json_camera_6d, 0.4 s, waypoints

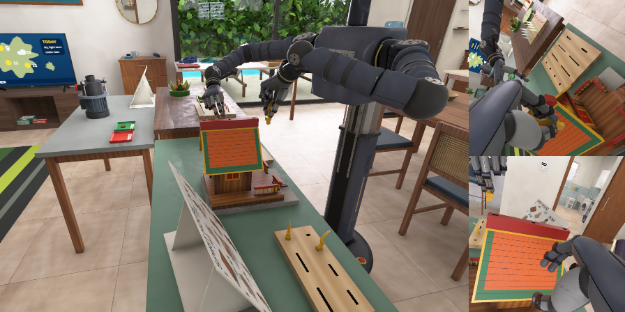R -52 -171 1117, 28 96 2, -23 9 -97, 38, tips 15 20 124, 24 73 126, 6 73 125, -10 40 66, -22 39 60. L 120 -144 911, -26 89 38, 22 44 -87, 1, tips 15 -38 124, 24 -52 125, 5 -56 125, -10 -42 56, -22 -42 51. Base. Camera 632, 1 -90 -44
{"right": {"position": [-0.052, -0.171, 1.117], "rotation": [0.934, -0.263, -0.243, -0.228, 0.086, -0.970], "gripper": 0.038, "thumb": [0.015, 0.020, 0.124], "index": [0.024, 0.073, 0.126], "middle": [0.006, 0.073, 0.125], "ring": [-0.010, 0.040, 0.066], "little": [-0.022, 0.039, 0.060]}, "left": {"position": [0.120, -0.144, 0.911], "rotation": [0.941, 0.144, 0.307, 0.218, 0.436, -0.873], "gripper": 0.001, "thumb": [0.015, -0.038, 0.124], "index": [0.024, -0.052, 0.125], "middle": [0.005, -0.056, 0.125], "ring": [-0.010, -0.042, 0.056], "little": [-0.022, -0.042, 0.051]}, "base": [0.000, 0.000, 0.000]}

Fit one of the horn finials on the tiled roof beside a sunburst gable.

{"right": {"position": [-0.052, -0.171, 1.117], "rotation": [0.934, -0.264, -0.242, -0.228, 0.086, -0.970], "gripper": 0.038, "thumb": [0.014, 0.019, 0.124], "index": [0.024, 0.073, 0.126], "middle": [0.006, 0.073, 0.125], "ring": [-0.010, 0.041, 0.066], "little": [-0.021, 0.039, 0.060]}, "left": {"position": [0.084, -0.185, 0.962], "rotation": [0.942, 0.149, 0.300, 0.210, 0.436, -0.875], "gripper": 0.000, "thumb": [0.016, -0.049, 0.119], "index": [0.022, -0.046, 0.123], "middle": [0.005, -0.049, 0.122], "ring": [-0.010, -0.042, 0.056], "little": [-0.022, -0.042, 0.051]}, "base": [0.000, 0.000, 0.000]}
